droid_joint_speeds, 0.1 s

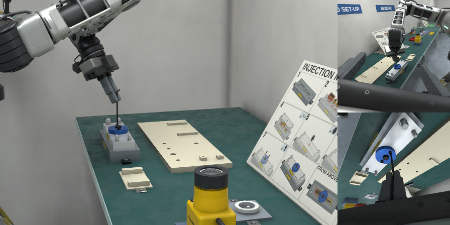R joints 113 -1 -112 103 -84 91 -26, 379 -19 144, 28 -41 -87, 83 56 0, 3. L joints -13 39 60 128 -41 90 -58, 253 289 319, 34 -94 -7, -89 -29 -35, 110. Torso joints 377. Base. Camera -229 -1406 471, 48 85 -24, 87 -49 0

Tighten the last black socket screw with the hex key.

[0.02, 0.02, 0.02, 0.04, 0.02, 0.01, 0.02, 1.00, 0.00, 0.00, 0.01, 0.00, 0.01, 0.00, 0.01, 0.00, -0.001, 0.000, 0.000, 0.00]
